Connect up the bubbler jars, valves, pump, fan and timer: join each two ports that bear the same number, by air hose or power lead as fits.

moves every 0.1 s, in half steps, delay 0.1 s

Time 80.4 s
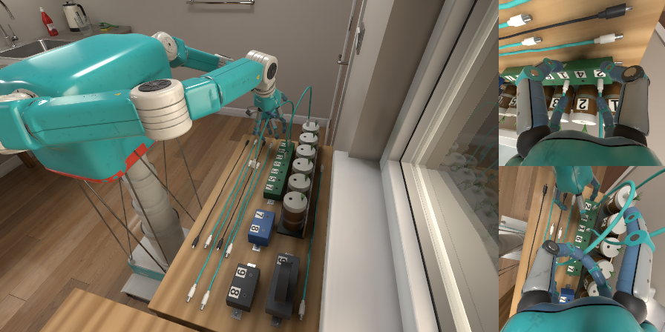C541 R516601429519589542574515435000t500493612i575500622m500507613r417500619e459554352 L518642459527590465483540590071t500543623i543500623m500458624r456500624e465600539

L424480436477524493500e475528503
L423480433477524493500e476532497
L423482433477524495500
L430482439477522495500
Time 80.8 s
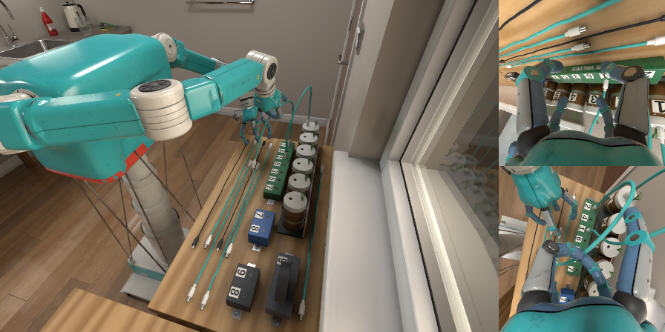C541 R516601429519589542574515435000t500493612i575500622m500507613r417500619e459554352 L502638445523581446501555583071t500543623i543500623m500458624r457500624e460606538

L440484449480518496500
L452488460484514496500
L467492472490510498500
L481494483494506499500
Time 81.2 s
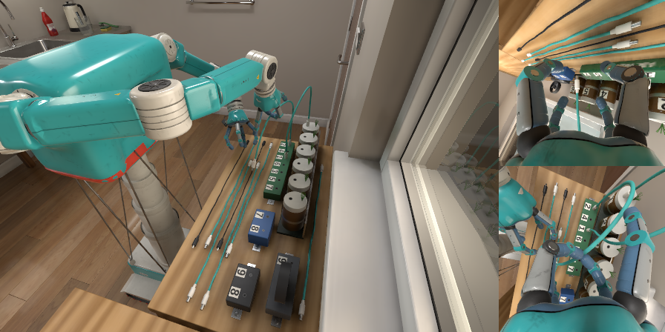C541 R516601429519589542574515435000t500493612i575500622m500507613r417500619e459554352 L490636434518572433513565575071t500543623i543500623m500458624r457500624e458610537

L491496494
hold
hold
hold
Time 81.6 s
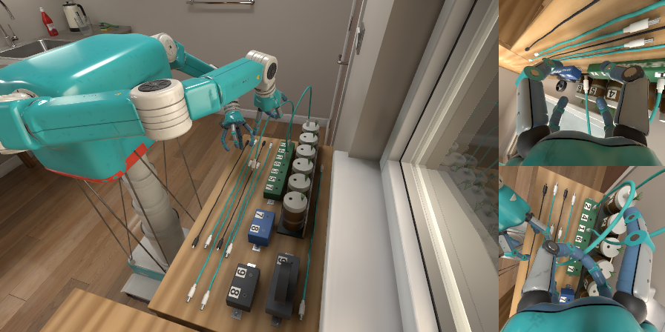C541 R516601429519589542574515435000t500493612i575500622m500507613r417500619e459554352 L488635433517571432514567573071t500543623i543500623m500458624r457500624e457610536

L505502495t500492500i492500500m500509500r508500500
L513506487498500500500t500488500i488500500m500512500r512500500
L522510474t500488500i488500500m500513500r512500500
L528512467498500500500t500494500i489500500m500506500
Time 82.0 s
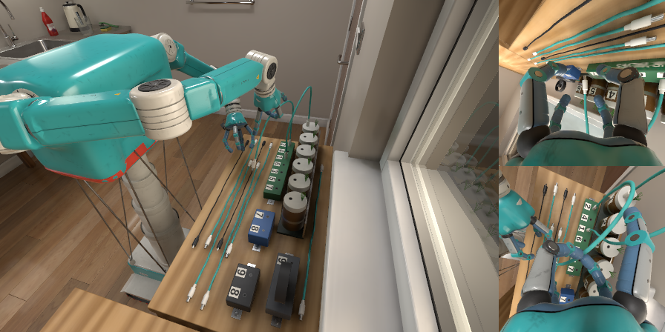C541 R516601429519589542574515435000t500493612i575500622m500507613r417500619e459554352 L491637430517571431514567573051t500532623i534500623m500468624r466500624e459612533

L529512461t500495500i495500500m500505500r506500500
L528510459t500498499i499500499m500503499r503500499
L526506457t500492497i491500497m500512496r511500496
L524504458t500499500i499500500m500502500r502500500
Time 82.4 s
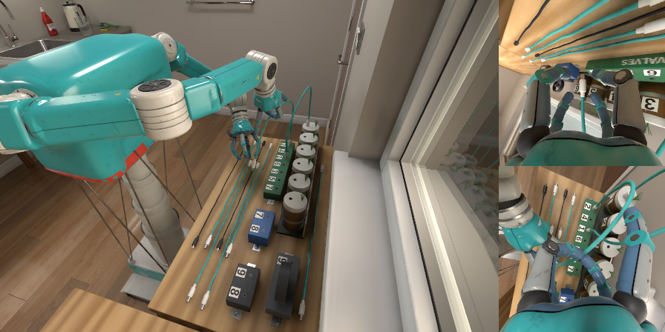C541 R516601429519589542574515435000t500493612i575500622m500507613r417500619e459554352 L498640421517570431514568572039t500527622i527500622m500474623r473500622e464615524

L517502469t500493498i490500497m500510497r510500497
L511500480t500502501i502500501m500496501r497500501
L504500491r497500501
Li505500502
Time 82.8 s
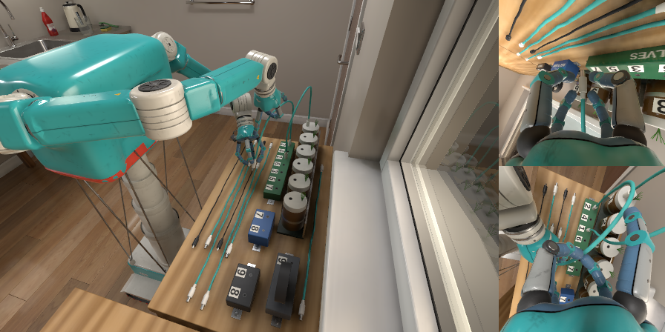C541 R516601429519589542574515435000t500493612i575500622m500507613r417500619e459554352 L501641416517570431514567573036t500525622i524500622m500476622r476500622e467616519

Lm500497501
hold
L500496500t500497500i497500500m500503500r503500500
L503498497t500496500i495500500m500505500r504500500
L505498495r504500500
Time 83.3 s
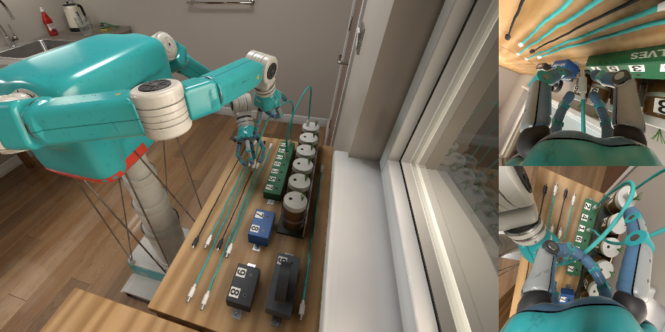C541 R516601429519589542574515435000t500493612i575500622m500507613r417500619e459554352 L501641416518570431514567572035t500524623i525500623m500476623r476500623e467616519

L503498497t500496500i495500500m500505500r504500500
L500498498t500496500i495500500m500505500r504500500
Lt500496500i495500500m500505500r504500500
Lt500496500i495500500m500505500r504500500
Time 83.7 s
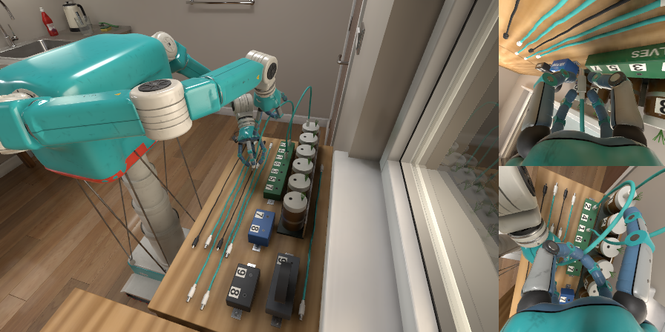C541 R516601429519589542574515435000t500493612i575500622m500507613r417500619e459554352 L502641415517570431514567572025t500519623i519500623m500481623r480500623e468616518

Lt500496500i495500500m500505500r505500500
Lt500496500i495500500m500505500r505500500
Lt500496500i495500500m500505500r505500500
Lt500496500i495500500m500505500r505500500
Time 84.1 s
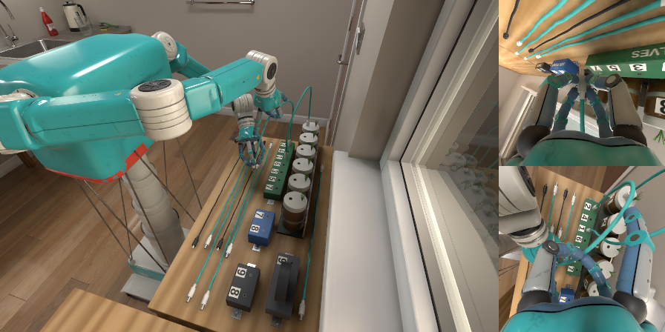C541 R516601429519589542574515435000t500493612i575500622m500507613r417500619e459554352 L502641415517570431514568572014t500515623i514500623m500487623r485500623e468616518

Lt500496500i495500500m500505500r505500500
Lt500497498i493500496m500507496r506500496
Lt500489493i482500488m500519488r518500489
Lt500482488i473500479m500528479r527500480
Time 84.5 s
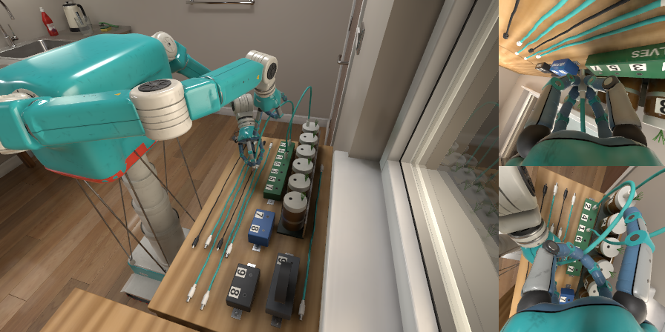C541 R516601429519589542574515435000t500493612i575500622m500507613r417500619e459554352 L502641415517570431514567572010t500513622i511500623m500490623r488500622e468616518

Lt500480487i472500478m500528478r529500479
Li473500479m500527479
Lr527500480
Lm500526480
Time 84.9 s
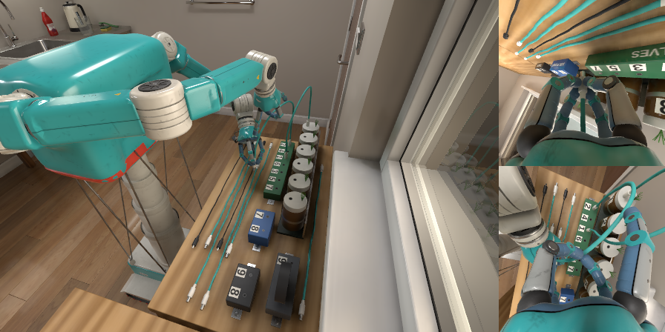C541 R516601429519589542574515435000t500493612i575500622m500507613r417500619e459554352 L502641415517570431514567572007t500512622i510500622m500491622r489500622e468616518

hold
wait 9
Rm500487490r497500498
Rt500504495i505500498m500492492r496500498
Rt500495498i514500492m500503496r494500496
